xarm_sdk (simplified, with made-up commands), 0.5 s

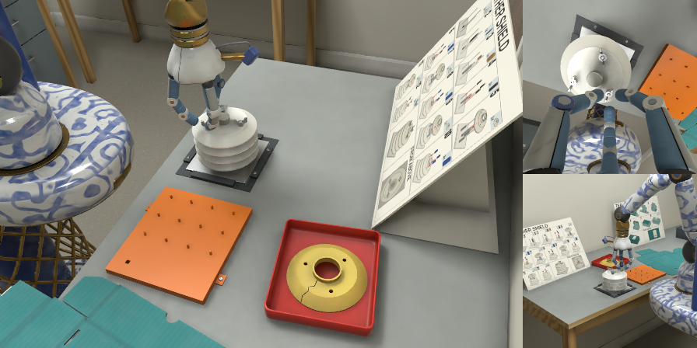R 381 116 115, 0 0 -100, -17 -99 0, 22, tips 0 -19 146, 16 9 147, -17 9 147. Base. Camera 729 -473 614, -28 67 -69, 94 34 -6
arm.set_servo_cartesian([380.6, 116.0, 115.2, 179.8, -0.1, -9.7])
arm.set_gripper_position(130)
arm.move_thumb(0.0, -18.9, 146.5)
arm.move_index(15.6, 8.8, 146.5)
arm.move_middle(-17.4, 9.4, 146.8)
base.move(0.0, 0.0, 0.0)

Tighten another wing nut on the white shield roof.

arm.set_servo_cartesian([380.7, 116.4, 115.7, 179.6, -0.1, 58.9])
arm.set_gripper_position(132)
arm.move_thumb(0.0, -19.3, 146.5)
arm.move_index(15.9, 8.9, 146.2)
arm.move_middle(-16.5, 9.3, 146.1)
base.move(0.1, -0.1, 0.0)
